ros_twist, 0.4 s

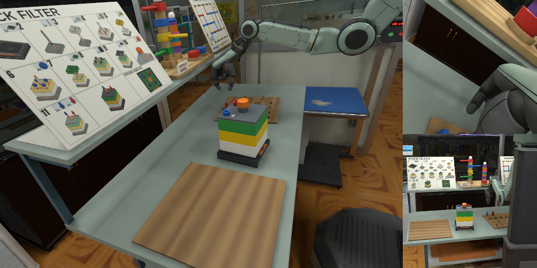R 763 58 166, -1 -1 -100, 100 2 -1, 20, tips 19 28 149, 20 83 150, 8 52 90, -13 48 80. Base. Camera 316 914 494, 50 -70 -50, -85 -52 -12

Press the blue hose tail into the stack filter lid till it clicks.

twist: {linear: {x: 0.032, y: -0.040, z: -0.144}, angular: {x: -0.01, y: -0.02, z: 0.11}}
gripper: {position: 0.020}
thumb: {thumb_x: 0.000, thumb_y: 0.000, thumb_z: 0.000}
index: {index_x: 0.000, index_y: 0.000, index_z: 0.000}
middle: {middle_x: 0.000, middle_y: 0.000, middle_z: 0.000}
ring: {ring_x: 0.000, ring_y: 0.000, ring_z: 0.000}
cmd_vel: {linear: {x: 0.000, y: 0.000}, angular: {z: 0.000}}
